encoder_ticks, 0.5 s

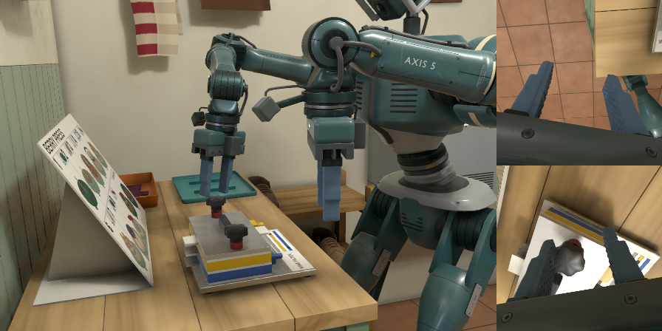R joints 106 21 -111 87 -83 75 -45, 526 -85 118, 16 -4 -99, -94 -32 -14, 47. L joints 91 41 -76 73 86 -104 -5, 557 281 182, 1 -1 -100, -59 -81 0, 52. Torso joints 355. Base. Camera 977 726 381, -54 -81 -23, -83 56 -4
3259,2290,789,3042,1101,2898,1537,47,3082,2513,1182,2875,3031,869,1994,52,355,0,0,2048

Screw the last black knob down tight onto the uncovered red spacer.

3243,2242,792,3018,1104,2906,1560,46,3083,2509,1181,2869,3031,869,1991,52,354,0,0,2048
